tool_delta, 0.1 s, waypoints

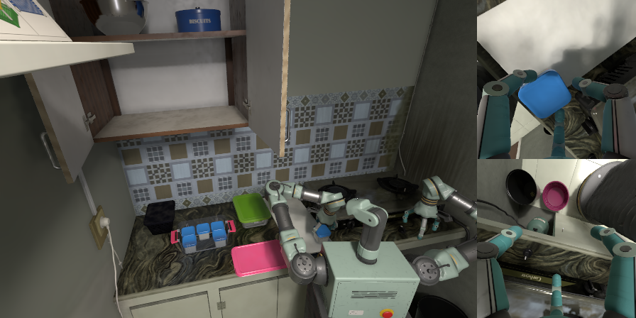R 838 851 928, 0 100 0, -100 0 4, 118, tips 0 -67 147, 58 34 146, -58 34 146. L 399 905 1023, -7 94 34, -20 -34 92, 70, tips 0 36 145, 43 -17 146, -43 -17 146. Base. Camera 1864, -2 43 90, 100 4 0

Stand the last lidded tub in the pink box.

R500500500500500500499t500500500i500500500m500500500 L512531422500500499516t500513502i500489500m499489500 B500500500
